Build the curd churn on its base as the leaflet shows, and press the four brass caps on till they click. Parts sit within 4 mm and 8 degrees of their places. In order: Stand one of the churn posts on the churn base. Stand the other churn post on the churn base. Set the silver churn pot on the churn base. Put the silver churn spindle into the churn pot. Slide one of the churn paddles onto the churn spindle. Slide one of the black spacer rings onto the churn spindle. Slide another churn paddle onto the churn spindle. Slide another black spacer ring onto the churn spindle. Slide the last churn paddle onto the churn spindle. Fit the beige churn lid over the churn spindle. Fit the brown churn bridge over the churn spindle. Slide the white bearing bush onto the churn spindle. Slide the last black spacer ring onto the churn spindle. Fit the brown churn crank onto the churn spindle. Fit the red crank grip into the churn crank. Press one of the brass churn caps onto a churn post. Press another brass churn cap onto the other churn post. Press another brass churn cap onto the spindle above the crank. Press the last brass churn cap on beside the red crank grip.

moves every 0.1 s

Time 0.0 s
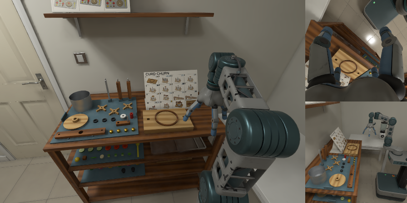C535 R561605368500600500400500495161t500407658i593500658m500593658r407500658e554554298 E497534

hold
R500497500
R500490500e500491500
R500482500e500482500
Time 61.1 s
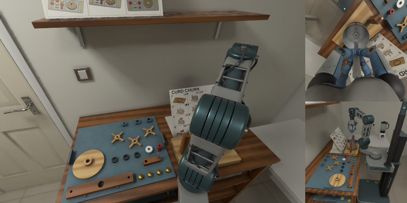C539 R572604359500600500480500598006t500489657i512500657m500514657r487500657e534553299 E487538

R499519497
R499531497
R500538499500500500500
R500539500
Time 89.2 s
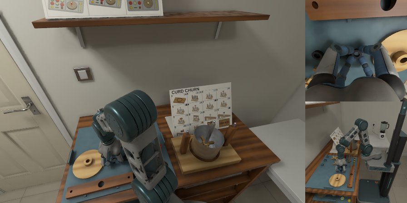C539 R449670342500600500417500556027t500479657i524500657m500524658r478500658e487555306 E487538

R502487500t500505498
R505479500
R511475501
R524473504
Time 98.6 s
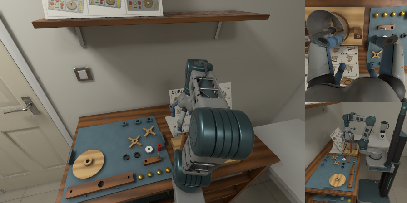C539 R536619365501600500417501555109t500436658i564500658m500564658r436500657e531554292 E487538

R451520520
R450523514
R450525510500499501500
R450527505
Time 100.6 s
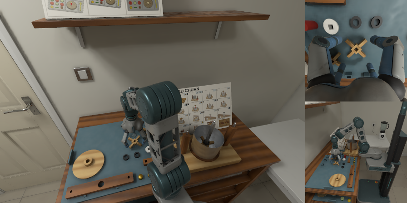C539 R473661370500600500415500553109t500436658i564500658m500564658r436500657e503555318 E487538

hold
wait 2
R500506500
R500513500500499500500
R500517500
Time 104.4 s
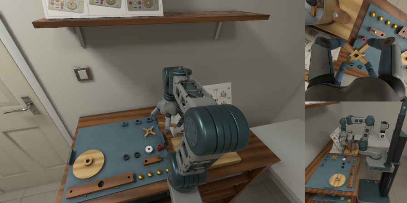C539 R521624365499600500401499513091t500445657i555500657m500555658r445500657e531554293 E487538

R548470495500484499500
R549472494499485499500
R550474494499486499500
R550476493499488500500
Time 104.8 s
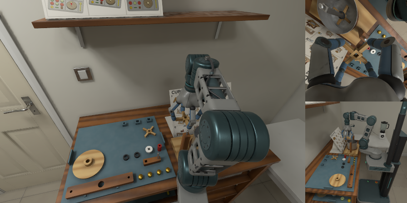C539 R541612362500600500401500490091t500445657i555500657m500555658r445500657e537554290 E487538

R550477493500491500500
R546480493500495500500
R542483494500497500500
R534489496
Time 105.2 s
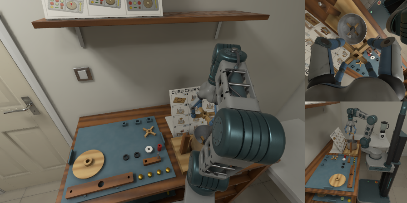C539 R561603359499600500402499481091t500445657i555500657m500555658r445500657e544554291 E487538

R526494498
R516502500
R507508502
R500511502
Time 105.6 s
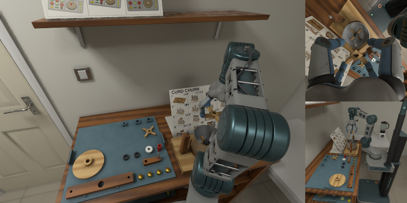C539 R568603359499600500402500480091t500445657i555500657m500555658r445500657e546553292 E487538

R498509502
R498506502
R498503501
R498502501
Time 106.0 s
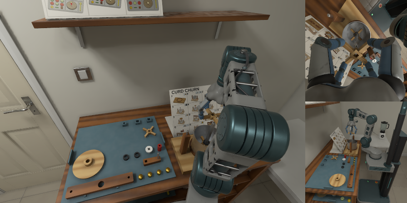C539 R567606360500600500402500480091t500445657i555500657m500555658r445500657e546553292 E487538

R499502500
hold
R500500500
hold
hold
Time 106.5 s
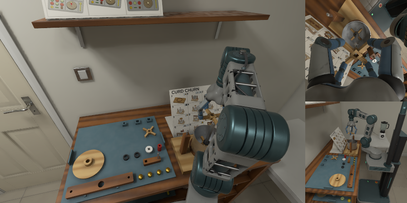C539 R567606360500600500402500480091t500445657i555500657m500555658r445500657e546553292 E487538

R504501498
R507501495
R509502493
R507503494
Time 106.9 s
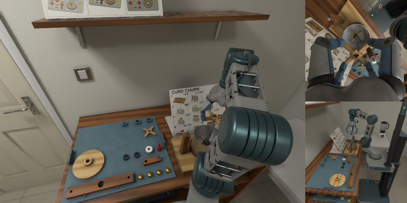C539 R570607358500600500402500480091t500445657i555500657m500555658r445500657e546553291 E487538

R505504497
R502505499e496500501
R500505500e496500501
R499506500e498500500
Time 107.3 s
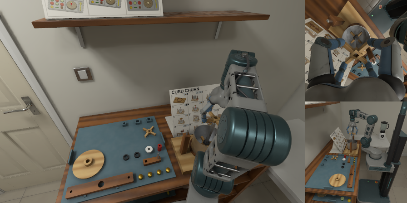C539 R571609357500600500402500480091t500445657i555500657m500555658r445500657e546554290 E487538

R501508500e499500499
R501509500e499500499
R500509500e500500499
R499508500500500500500
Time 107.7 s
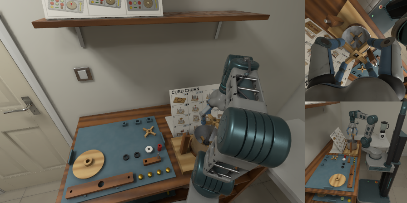C539 R571613357500600500402500480091t500445657i555500657m500555658r445500657e545554290 E487538

R500508500
R500508500
R500505500
hold
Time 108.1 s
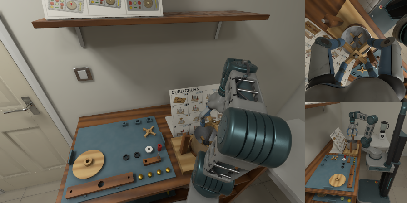C539 R571615357500600500402500480091t500445657i555500657m500555658r445500657e545554290 E487538

hold
R500508500
R500518500
R500528500
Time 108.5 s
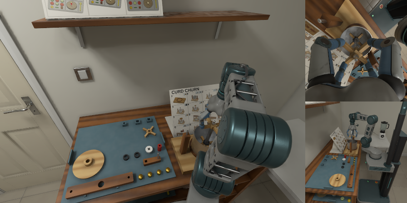C539 R571621358500600500402500480091t500445657i555500657m500555658r445500657e546554290 E487538

R500533500
R500530500
R500524500
R500516500
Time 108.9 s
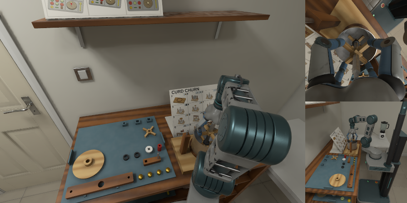C539 R571633357500600500402500480091t500445657i555500657m500555658r445500657e546553291 E487538

R500510500
R500505500
hold
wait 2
Rt500506500i490500499m500490499r510500499
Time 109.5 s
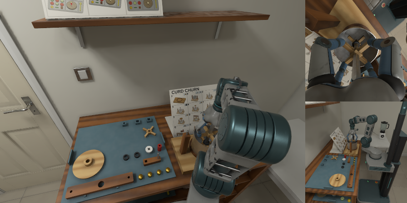C539 R571634358500600500402500480092t500445658i556500658m500556658r444500658e546553292 E487538

Rt500501500i500500501m500501500r500500501
Rt500498500i502500500m500502500r498500500
Rt500496500i504500500m500504500r496500500
Rt500494500i506500500m500505500r495500500
Ri505500500
Ri503500500
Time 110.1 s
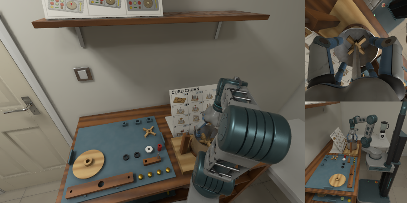C539 R571634358500600500402500480103t500439657i561500658m500561658r440500658e546553292 E487538

Rm500501500
hold
hold
R500493500t500512500i489500500m500488500r511500500
R500484500
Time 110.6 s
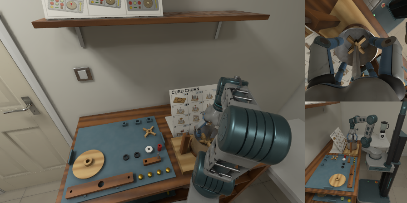C539 R571632357500600500402500480092t500445658i557500658m500556658r444500658e546553291 E487538

R500475500t500512500i489500500m500488500r511500500
R500470500t500512500i488500500m500488500r512500500
R500470500t500512500i487500500m500488500r513500500
R499473500t500512500i487500500m500487500r513500500
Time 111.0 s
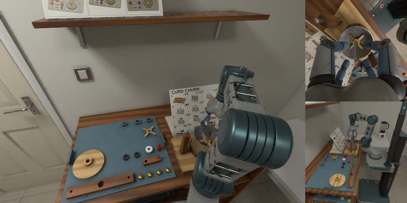C539 R571620357500600500402500480062t500460658i542500658m500541658r458500658e546554290 E487538

R495477504t500504499i494500499m500495499r506500499
R489481508t500507498i489500497m500489497r511500497
R477486514499501500500t500504500i494500500m500495500r506500500
R464491519500503500500t500505499i491500498m500491498r509500498
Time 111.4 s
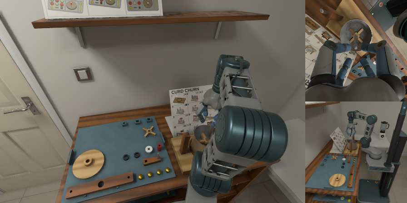C539 R564613362500600500402500482046t500467657i532500657m500532657r468500657e545553292 E487538

R454498519500506500500t500512495i480500492m500481492r520500492
R448504514500508500500t500502500i496500499m500497499r504500499
R446511505500511500500t500505499i492500497m500492498r508500497
R447516497500513501500t500494504i511500505m500511505r489500505
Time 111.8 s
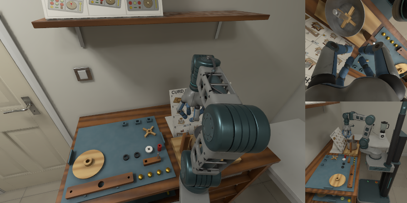C539 R542616366501600500400501495029t500474655i522500653m500522654r479500653e539553295 E487538

R448519492500515501500t500495502r490500504
R449521489500516501500
R450523488500516500500
R451523487500516501500e481502492
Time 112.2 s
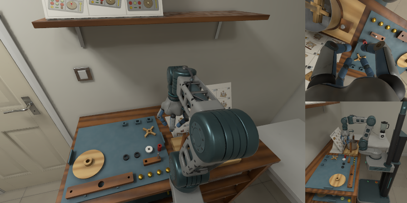C539 R520625362501600500402501518044t500468657i531500658m500532657r469500657e532554291 E487538

R451524488500517501500
R451525488501517501500
R452526488500516500500
R452526487500514501500
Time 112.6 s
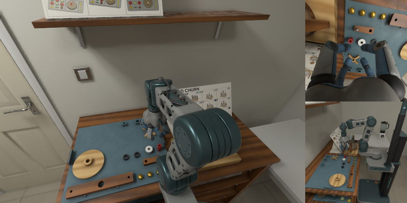C539 R500636356501600500409501541045t500468657i532500658m500532657r468500658e524554290 E487538

R452526487500513501500
R452525486500511501500
R451524486500508501500
R452525487500505501500
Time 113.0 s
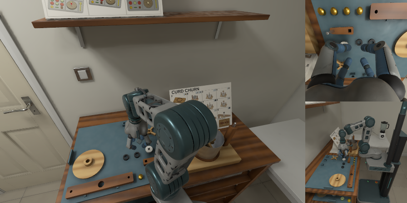C539 R479647350500600499416501554045t500468657i532500658m500532657r468500658e515553294 E487538

R456525488500503501500
R461524490
R472524493
R484523496
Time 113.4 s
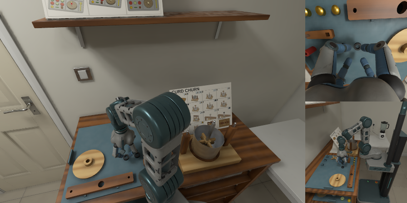C539 R465657346500600499417501556045t500468657i532500658m500532657r468500658e504552300 E487538

R494517499
R498511500
R500506500501500500500
R501504500
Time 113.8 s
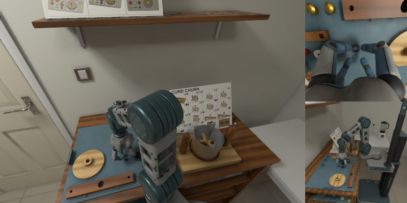C539 R463662346500600500417500556045t500468657i532500658m500532657r468500658e501553303 E487538

R501503501
R500502501
R500501500
hold
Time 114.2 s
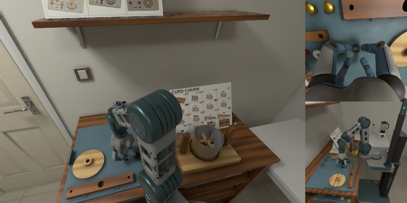C539 R463663346500600500417500556045t500468657i532500658m500532657r468500658e500553303 E487538

hold
hold
R500506500
R500511500
R500514500
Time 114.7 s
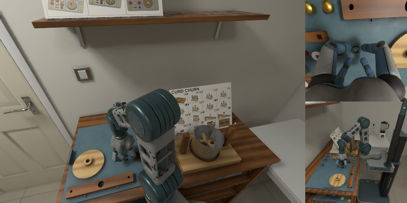C539 R463665346500600500417500556045t500468657i532500658m500532657r468500658e499553305 E487538

R501515500
R501513500
R500509500
R500504500
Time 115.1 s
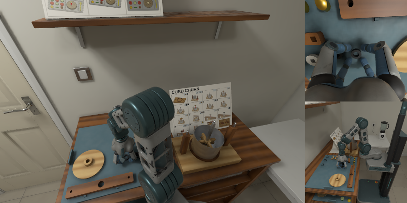C539 R464670346500600500417500556045t500468657i531500657m500532657r468500658e497554308 E487538

hold
hold
Rt500504500i495500500m500495500r505500500
hold
Rt500504500m500495500
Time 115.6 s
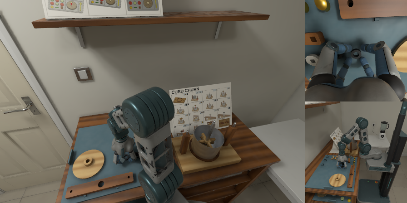C539 R463670346500600500417500556039t500471657i531500658m500529657r469500658e497554308 E487538

Rt500504500i494500499m500495500r506500499
R501502501500500500500t500504500i494500499m500495500r506500499
Rt500504500m500495500r506500500
Rt500504500i494500499m500495500r505500500
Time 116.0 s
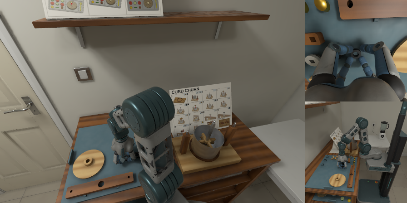C539 R463670346500600500417500555030t500475657i529500658m500524658r475500657e497554308 E487538

Rt500499500m500500499r499500500
Ri495500500m500501500
Ri499500501
Rt500504499i497500498m500494498r506500498
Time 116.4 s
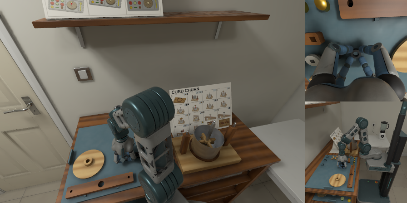C539 R463670346500600500417500556030t500475657i524500658m500524658r475500657e497554308 E487538

Rt500507498i493500497m500490497r510500497
R501498500
R501491500
R503482500r507500497
